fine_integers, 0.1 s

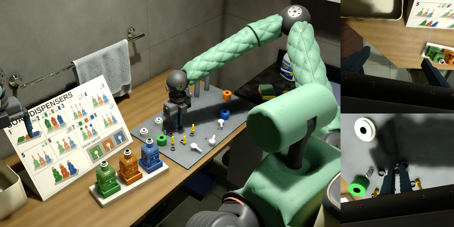R 650 -84 864, 0 0 -100, 2 -100 0, 11. L 598 557 1137, 0 0 -100, 0 -100 0, 110. Camera -268 643 1776, 64 -48 -59, -60 -80 -1
64991,-8364,86375,-31406,-315,26,1086,59837,55726,113713,-31416,-17,41,11000

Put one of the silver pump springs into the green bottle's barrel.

64640,-7065,89041,-31398,-311,19,865,59804,55696,113748,-31404,-30,31,11000
